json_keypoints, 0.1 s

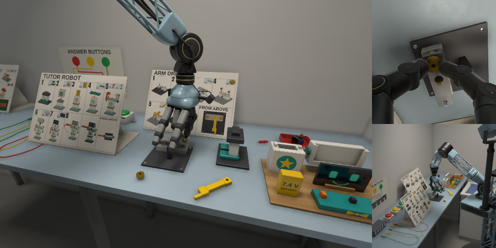R 713 -46 88, -3 0 -100, -100 0 3, 12, tips 0 -19 175, 30 115 165, 0 16 176, -30 119 162. Base. Camera 246 -341 369, 78 48 -41, 53 -85 0
{"arm": {"points": [716.8, -46.4, 208.1, 729.2, -46.4, 87.7, 697.1, -46.5, 88.6], "thumb": [0.0, -19.0, 175.2], "index": [30.3, 114.8, 165.0], "middle": [0.0, 16.4, 176.2], "ring": [-30.3, 119.2, 161.9]}, "base": [0.0, 0.0, 0.000]}

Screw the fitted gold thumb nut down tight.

{"arm": {"points": [717.0, -45.1, 204.5, 722.9, -44.9, 84.3, 702.9, -45.0, 84.9], "thumb": [0.0, -15.6, 174.4], "index": [30.3, 114.8, 165.1], "middle": [0.0, 10.8, 176.0], "ring": [-30.3, 119.2, 162.1]}}
